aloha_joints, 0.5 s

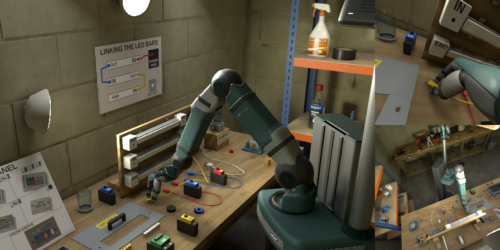R joints 47 40 117 -17 27, 463 -384 15, 28 11 -96, 37 -93 0, 2, tips 14 35 124, 16 59 126, 7 44 65. Torso joints 640. Base. Camera 581 1018 822, -17 -93 -33, -98 18 0
[0.812, 0.696, 2.034, -0.293, 0.476, 0.02, 0.014, 0.035, 0.124, 0.016, 0.059, 0.126, 0.007, 0.044, 0.065, 0.640, 0.000, 0.000, 0.000]

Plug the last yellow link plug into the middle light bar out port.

[0.828, 0.759, 2.158, -0.670, 0.917, 0.00, 0.016, 0.043, 0.122, 0.017, 0.050, 0.123, 0.007, 0.045, 0.063, 0.640, 0.000, 0.000, 0.000]
